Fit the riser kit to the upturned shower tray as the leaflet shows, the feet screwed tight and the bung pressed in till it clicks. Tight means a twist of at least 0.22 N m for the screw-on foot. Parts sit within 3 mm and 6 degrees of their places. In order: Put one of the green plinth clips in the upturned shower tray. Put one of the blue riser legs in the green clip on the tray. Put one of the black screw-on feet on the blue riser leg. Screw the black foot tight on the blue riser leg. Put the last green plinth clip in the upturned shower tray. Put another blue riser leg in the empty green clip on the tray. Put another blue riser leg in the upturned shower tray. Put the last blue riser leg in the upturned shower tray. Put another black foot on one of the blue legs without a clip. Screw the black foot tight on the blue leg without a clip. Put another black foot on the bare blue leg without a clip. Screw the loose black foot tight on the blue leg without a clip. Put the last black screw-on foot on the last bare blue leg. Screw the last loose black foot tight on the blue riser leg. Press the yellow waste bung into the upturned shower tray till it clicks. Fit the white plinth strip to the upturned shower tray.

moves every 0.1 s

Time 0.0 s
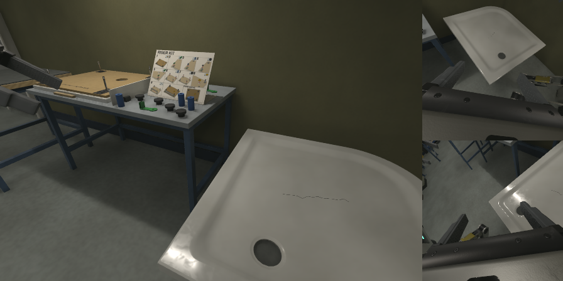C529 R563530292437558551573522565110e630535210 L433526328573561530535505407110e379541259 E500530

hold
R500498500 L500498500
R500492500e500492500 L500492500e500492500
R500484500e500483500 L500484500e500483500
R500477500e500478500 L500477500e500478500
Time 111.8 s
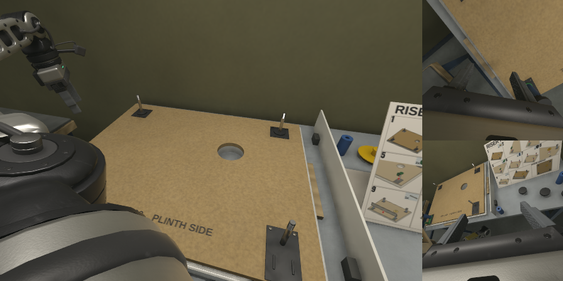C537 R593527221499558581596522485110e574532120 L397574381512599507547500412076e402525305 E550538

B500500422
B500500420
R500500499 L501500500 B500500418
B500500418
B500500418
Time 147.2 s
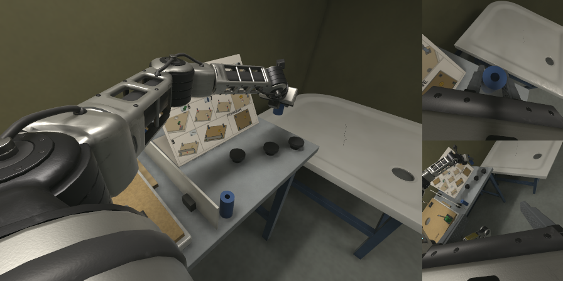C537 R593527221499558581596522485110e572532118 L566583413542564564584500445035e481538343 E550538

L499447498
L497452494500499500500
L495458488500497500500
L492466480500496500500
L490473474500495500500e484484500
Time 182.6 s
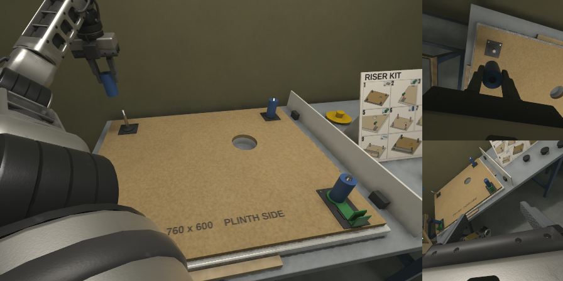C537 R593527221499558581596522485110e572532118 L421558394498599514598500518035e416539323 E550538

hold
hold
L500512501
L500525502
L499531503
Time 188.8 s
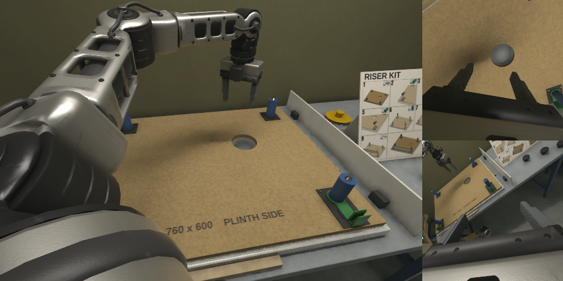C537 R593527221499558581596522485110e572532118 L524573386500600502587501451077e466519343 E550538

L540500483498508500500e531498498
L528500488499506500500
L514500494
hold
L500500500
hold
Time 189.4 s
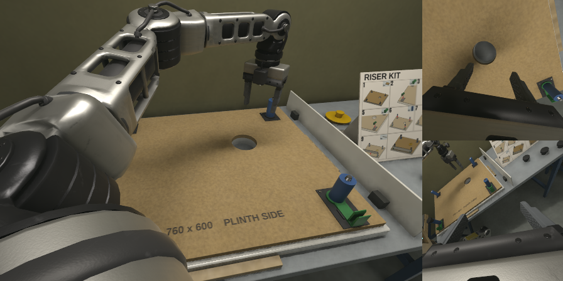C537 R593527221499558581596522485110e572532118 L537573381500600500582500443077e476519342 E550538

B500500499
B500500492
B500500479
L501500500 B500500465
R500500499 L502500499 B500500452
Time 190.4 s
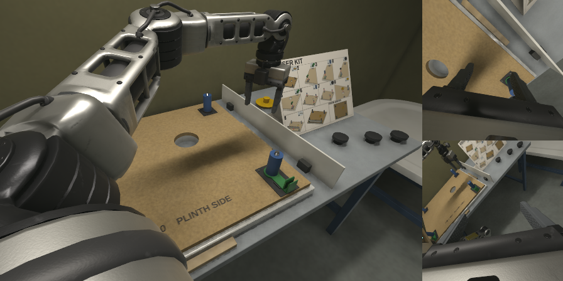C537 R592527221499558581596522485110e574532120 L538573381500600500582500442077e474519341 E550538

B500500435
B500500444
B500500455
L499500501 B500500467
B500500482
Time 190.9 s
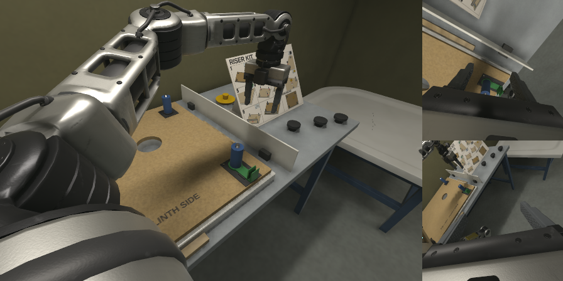C537 R592527221499558581596522485110e572532118 L538573381500600500582501443077e476519342 E550538

R500500501 L498500500
L498500500500499500500
hold
hold
hold
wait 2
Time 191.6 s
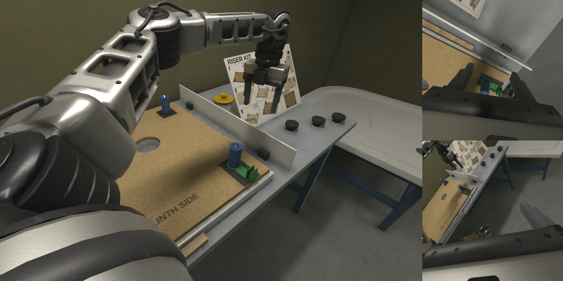C537 R593527221499558581596522485110e572532118 L537573381500600500582501443077e477519342 E550538

L500500500 B506500500
B518500501
B531500501
B543500502
B552500502
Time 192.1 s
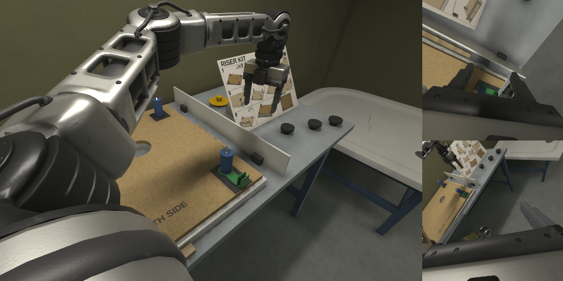C537 R593527221499558581596522485110e572532118 L537573381500600500582501443077e477519342 E550538

B558500502
B561500502
B562500503
B558500503
B552500502
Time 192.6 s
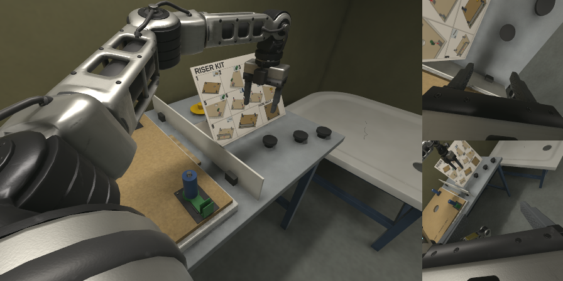C537 R592527221499558581596522485110e571532118 L537573381499600500582501443077e476519342 E550538

B543500501
B531500501
B518500501
hold
hold
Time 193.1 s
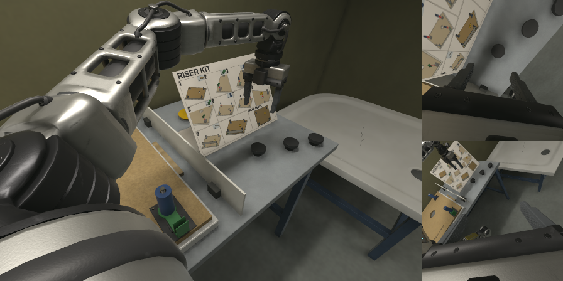C537 R593527221499558581596522485110e572532118 L537573381499600500582501443077e476519342 E550538

L501511499 B500500500
L504525499500501500500
L508541498
L509550497500501499500
L508553497500501499500
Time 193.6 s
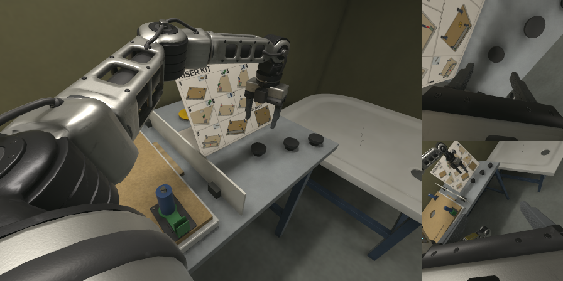C537 R593527221499558581596522485110e572532118 L540589380500600500582500442077e479526343 E550538

L507551498
L505540498500501500500
L501527499
L500513500
hold
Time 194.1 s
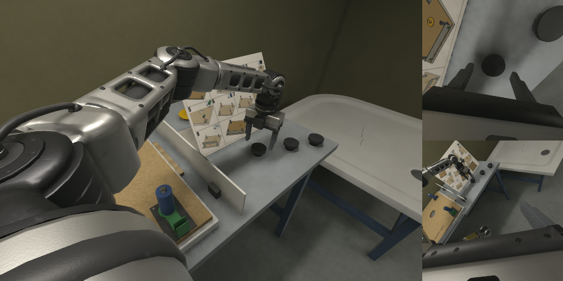C537 R593527221499558581596522485110e572532118 L542608379500600500581500441077e483534343 E550538

hold
L500500500
L500502501
L501512501
L502522502
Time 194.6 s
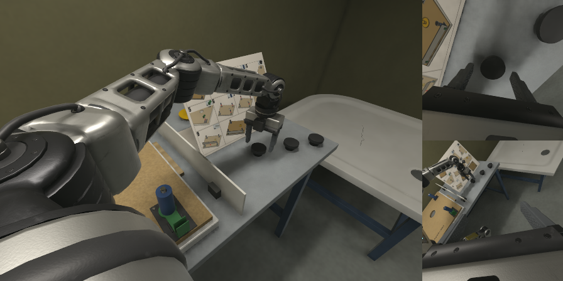C537 R593527221499558581596522485110e572532118 L542612379500600500581500441077e484535342 E550538

L501523502
L501517501501500499500
L500508500
L500502500
hold
hold
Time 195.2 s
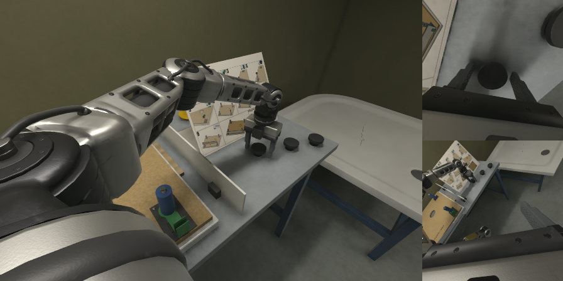C537 R593527221499558581596522485110e572532118 L543618380501600501581500441077e485539342 E550538

L500500500500500500460
L500500500500500500460
L500500500500500500460
L500500500500500500490
L500500500500500500490
L500500500500500500490
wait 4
L500491500
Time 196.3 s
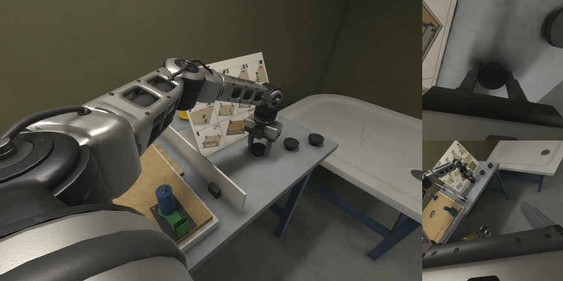C537 R593527221499558581596522485110e572532118 L543618380501600501581500441052e485539342 E550538

L500480500
L500465500
L500455500
L500449500e493473500
L500448500
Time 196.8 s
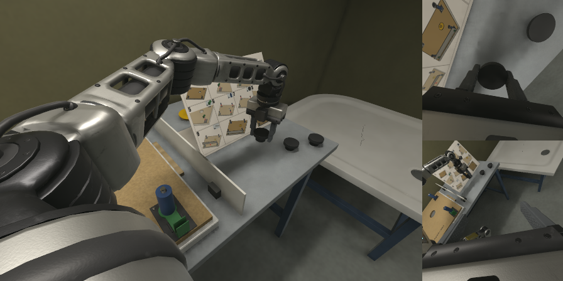C537 R593527221499558581596522485110e572532118 L543598380501600501581500441052e482529343 E550538

L499447500
L499449500
L500459500
L501472499
L500486500
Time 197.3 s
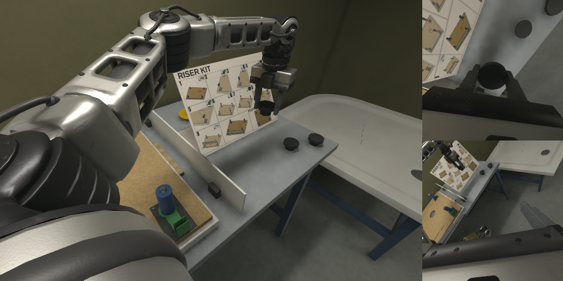C537 R593527221499558581596522485110e572532118 L543575380501600501581500441052e481520342 E550538

hold
hold
hold
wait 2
B494500499
B482500498
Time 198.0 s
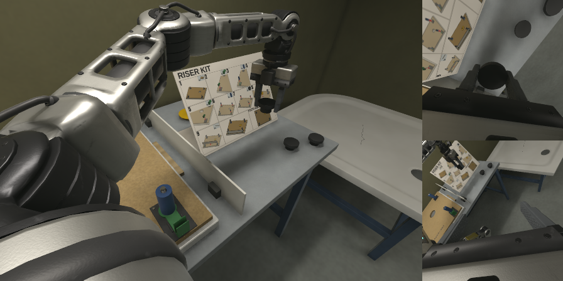C537 R592527221499558581596523485110e571531117 L542573380500600500581500441052e480519341 E550538

B469500497
L499498498 B458500496
B450500495
B443500494
B438501493
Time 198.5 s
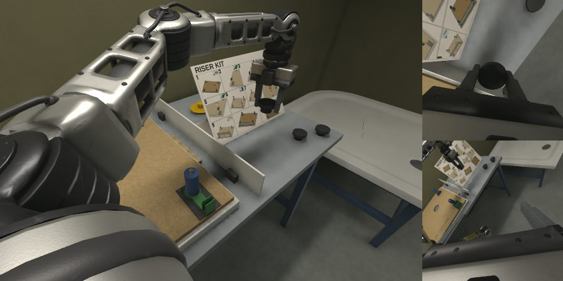C537 R593527221499558581596522485110e572532118 L543573380500600501581500441052e481519341 E550538

B436501493
B438500494
B442500494
B447500494
B455500495
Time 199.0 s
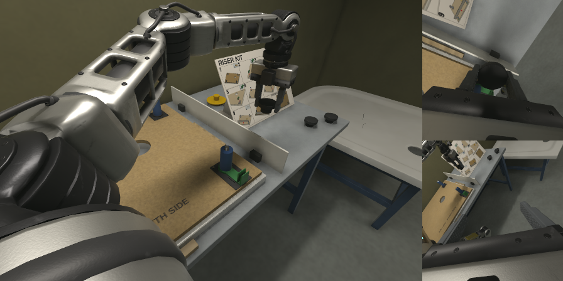C537 R593527221499558581596522485110e572532118 L543573380501600501581500441052e481519341 E550538

B466500497
B478500498
B490500499
B498500505
B501500517
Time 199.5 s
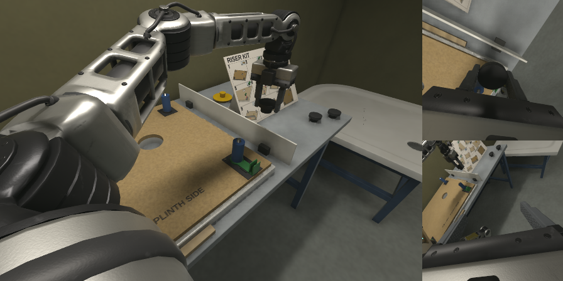C537 R593527221499558581596522485110e572532118 L543573380501600501581500441052e481519341 E550538

B501500532
R499500501 L498500501 B500500545
L498500501 B499500555
B499500564
L499499500 B500500570
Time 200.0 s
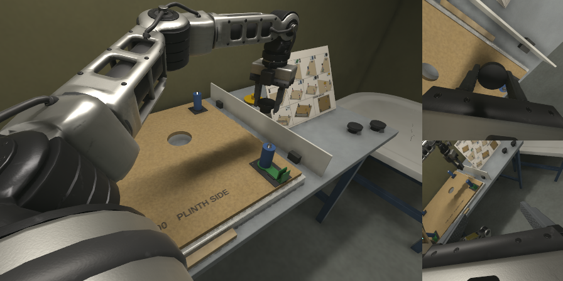C537 R592527221499558581596522485110e572532118 L542573380501600501581500441052e481519341 E550538

B500500573
B500500572
B500500569
B500500563
B500500554
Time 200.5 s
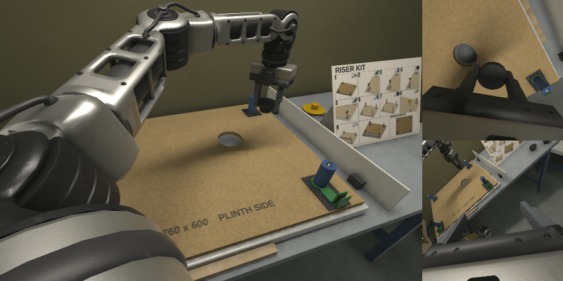C537 R592527221499558581596522485110e572531118 L542573380501600501581500441052e480519341 E550538

B500500543
L501500499 B500500530
B500500516
R500500499 L502500499
hold
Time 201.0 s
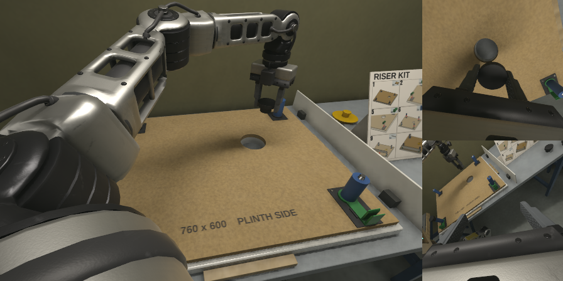C537 R592527221499558581596522485110e572532118 L542573380501600501581500441052e481519341 E550538

hold
hold
hold
L490500504500497500500
L479500508500492500500
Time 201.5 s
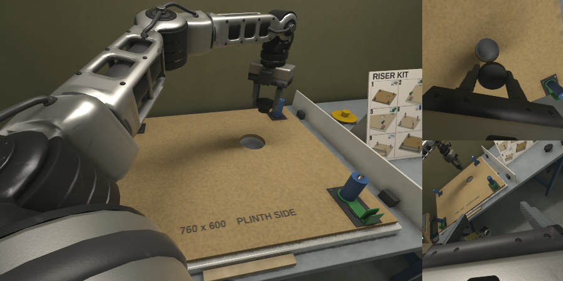C537 R592527221499558581596522485110e572532118 L540573381500600501583500444052e479519342 E550538

L465500514500487500500
L455499518500484500500
L449499520499482500500
L448500520499481500500
L449500519500482500500
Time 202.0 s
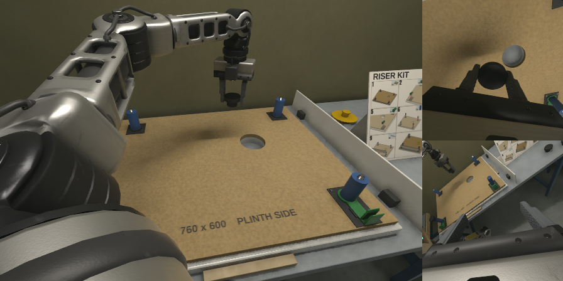C537 R592527221499558581596522485110e572532118 L514573390501600500596499473052e462521343 E550538

L449500518500482501500
L449500515500482501500
L448500513500482500500
L448500510500482500500
L448500508500482501500
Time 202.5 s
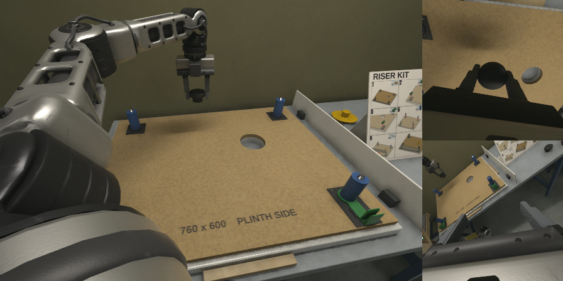C537 R592527221499558581596522485110e572532118 L486573397501600500600499507052e445524340 E550538

L447500505500482501500
L447499503500481500500
L446499501500481500500
L446500499500482500500
L446500497499482501500
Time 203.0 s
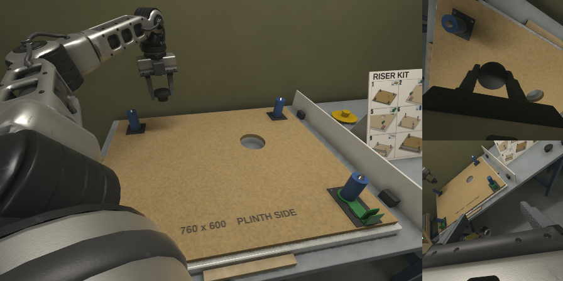C537 R592527221499558581596522485110e572532118 L456573398500600500591499541052e429530333 E550538

L446500496499482501500
L446500497500482500500
L449502497500483500500
L466508497500489501500
L485513499500495501500
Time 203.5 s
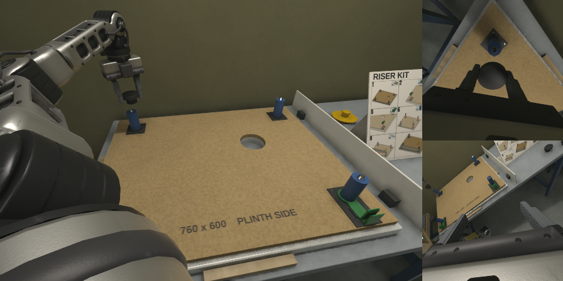C537 R592527221499558581596522485110e572532118 L433575396500600500576500564052e420535327 E550538

L496510500
hold
hold
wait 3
L501500501
hold
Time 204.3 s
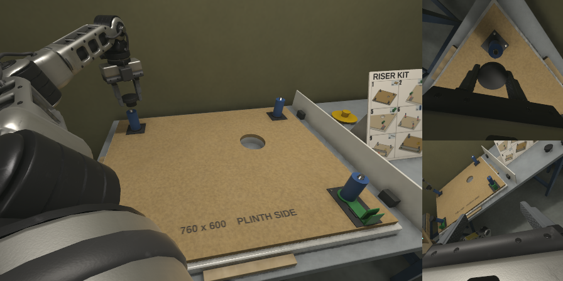C537 R592527221499558581596522485110e572532118 L432577396500600500576500565052e419536326 E550538

hold
hold
L499501502500496500500
L497502504500491500500
L494503506500486500500
L493505508501483500500
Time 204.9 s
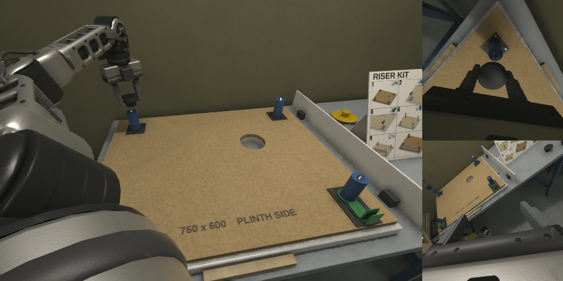C537 R592527221499558581596522485110e572532118 L431578398500600500568500574052e420535327 E550538

L493505509501481500500
L493505509500481500500
L494508507500485500500
L496510505500490500500
L498510503500495500500
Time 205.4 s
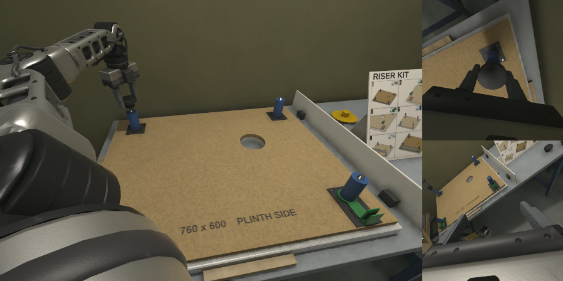C537 R592527221499558581596522485110e572532118 L428582402500600500543500590052e424533330 E550538

L499510501
L499508500
L500504499
L501501500
hold
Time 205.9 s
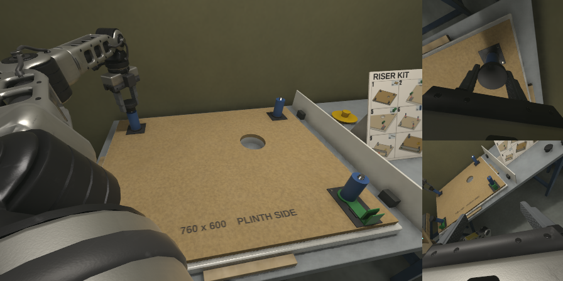C537 R592527221499558581596522485110e572532118 L427585402500600500542500591052e424534330 E550538

hold
L501501500500510500500
L501502500501529500500
L501502500501542500500
L501503500500546500500
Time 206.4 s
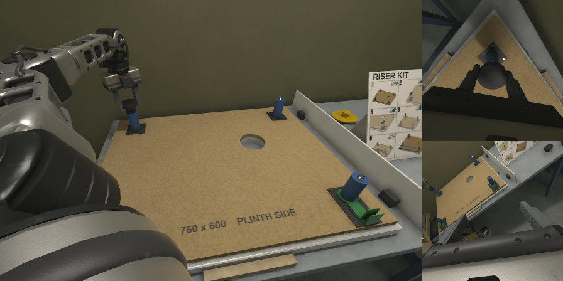C537 R592527221499558581596522485110e572532118 L427585402500600500577500564052e424534330 E550538

L501502500500546500500
L501502500500547500500
L501502500500547500500
L501503499500547500500
L500503499500547500500
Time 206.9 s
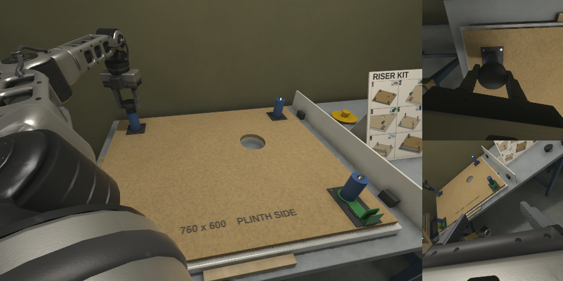C537 R592527221499558581596522485110e572532118 L427586402500600501599500483052e424534330 E550538

L500502499500547500500
L500502499500546500500
L500502499500546500500
L500503500500547500500
L500502500500547500500
